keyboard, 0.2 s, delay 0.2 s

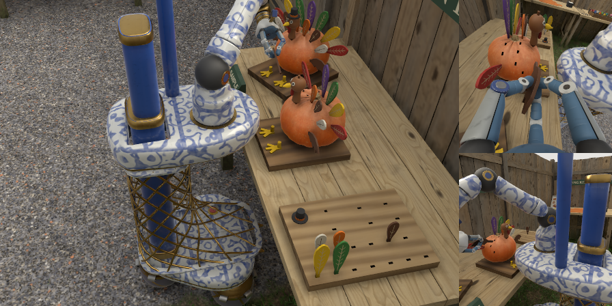R 171 974 1602, 21 38 -90, -95 30 -10, 1, tips 0 -11 145, 5 5 144, -5 5 144. Base. Camera 1230, 0 68 73, 100 0 0

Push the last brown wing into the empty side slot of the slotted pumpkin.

> d13 f34 w5 k3 q2 j6 z12
